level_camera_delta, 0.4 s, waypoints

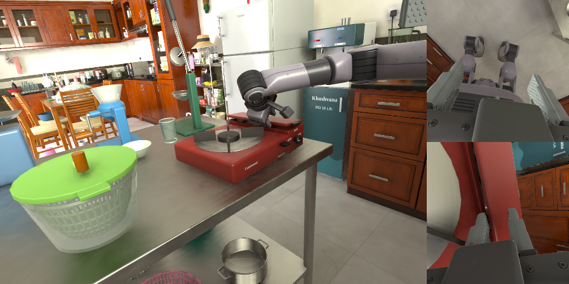R 154 222 762, 33 63 71, 49 -75 44, 30. L 164 -12 169, 0 100 0, 12 0 99, 94. Camera 338, -4 35 94, 99 11 0

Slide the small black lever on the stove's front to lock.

R494500495500500501500 L500500500
